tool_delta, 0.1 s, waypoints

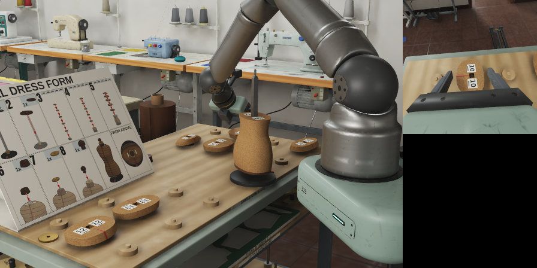R 121 430 1632, 41 71 57, 82 0 -58, 84. Base. Camera 492, 0 27 96, 100 1 0

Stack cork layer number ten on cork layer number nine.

R490498516500500500500 B500500500
